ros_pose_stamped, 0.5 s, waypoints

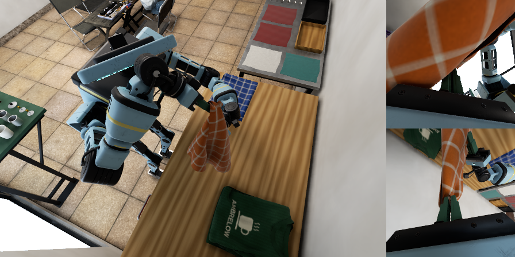R 513 -140 1374, 62 24 -74, -68 63 -36, 5. L 498 -142 1116, -30 -95 1, -78 25 57, 2. Base. Camera 630 -474 1852, -24 45 -86, 92 39 -5
right_pose: {position: {x: 0.5130, y: -0.1405, z: 1.3743}, orientation: {x: -0.427, y: 0.830, z: -0.036, w: 0.356}}
right_gripper: {position: 0.0047}
left_pose: {position: {x: 0.4978, y: -0.1418, z: 1.1157}, orientation: {x: 0.567, y: -0.419, z: 0.229, w: 0.671}}
left_gripper: {position: 0.0019}
base: {forward: 0.0000, left: 0.0000, turn_left: 0.000}

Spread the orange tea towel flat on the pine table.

right_pose: {position: {x: 0.5090, y: -0.1379, z: 1.3686}, orientation: {x: -0.396, y: 0.848, z: -0.031, w: 0.351}}
right_gripper: {position: 0.0041}
left_pose: {position: {x: 0.4948, y: -0.0956, z: 1.1222}, orientation: {x: 0.593, y: -0.458, z: 0.257, w: 0.611}}
left_gripper: {position: 0.0008}
base: {forward: -0.0002, left: 0.0002, turn_left: 0.000}
